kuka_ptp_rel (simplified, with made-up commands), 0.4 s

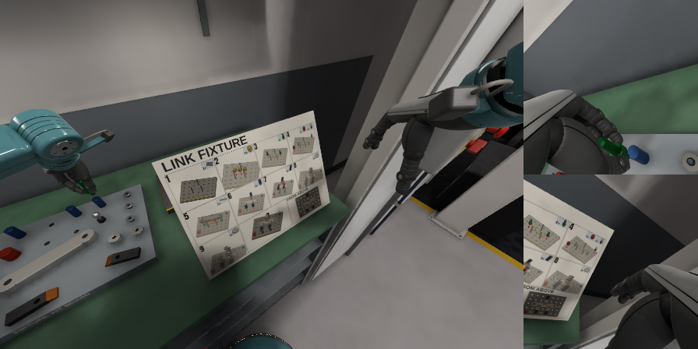R joints 115 58 -69 135 84 -100 75, 405 -208 278, 0 0 -100, 100 0 0, 96, tips 15 -12 123, 21 106 124, 4 106 125. L joints 88 74 -79 107 52 -102 104, 473 498 112, 0 0 -100, -25 -97 0, 12, tips 16 -33 124, 21 -62 126, 4 -59 125. Torso joints 277. Base. Camera 162 2 476, 72 2 -69, 3 -100 0

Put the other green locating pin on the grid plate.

R: PTP_REL {A1 0.06, A2 -0.02, A3 0.04, A4 -0.04, A5 0.06, A6 -0.04, A7 -0.02}
L: PTP_REL {A1 0.84, A2 -10.13, A3 0.31, A4 -0.66, A5 -1.67, A6 2.62, A7 -7.19}
L: GRIP(0.0)
